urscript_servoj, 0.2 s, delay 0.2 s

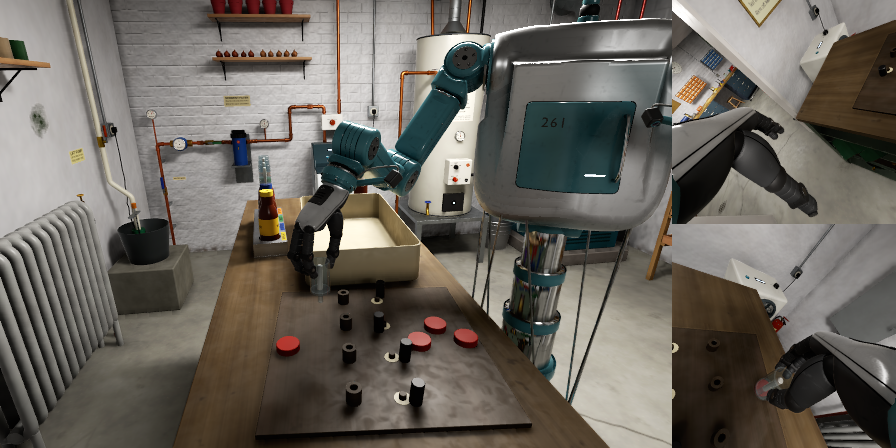R joints 27 25 2 92 10 -83 22, 535 -411 168, 1 0 -100, 91 -42 1, 27, tips 15 27 124, 24 69 125, 6 69 125. L joints 64 38 -68 125 38 -97 73, 436 129 260, 0 0 -100, -100 0 0, 96, tips 15 12 123, 21 -106 124, 4 -106 125. Torso joints 473. Base. Camera 1066 -166 453, -87 -35 -34, -37 93 -1
servoj([0.4688, 0.4294, 0.0263, 1.6035, 0.1750, -1.4424, 0.3812]) # right
rq_move(183) # right
set_thumb([0.015, 0.027, 0.124]) # right
set_index([0.024, 0.069, 0.125]) # right
set_middle([0.006, 0.069, 0.125]) # right
servoj([1.1235, 0.6681, -1.1786, 2.1885, 0.6651, -1.6948, 1.2784]) # left
rq_move(0) # left
set_thumb([0.015, 0.012, 0.123]) # left
set_index([0.021, -0.106, 0.124]) # left
set_middle([0.004, -0.106, 0.125]) # left
set_torso([0.473])
set_base([0.000, 0.000, 0.0000])

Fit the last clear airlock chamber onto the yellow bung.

servoj([0.2835, 0.5550, 0.2501, 1.8259, 0.2924, -1.5758, 0.3674]) # right
rq_move(223) # right
set_thumb([0.017, 0.050, 0.117]) # right
set_index([0.022, 0.056, 0.122]) # right
set_middle([0.006, 0.058, 0.121]) # right
servoj([1.1238, 0.6677, -1.1791, 2.1889, 0.6643, -1.6959, 1.2788]) # left
set_base([0.000, 0.000, 0.0001])
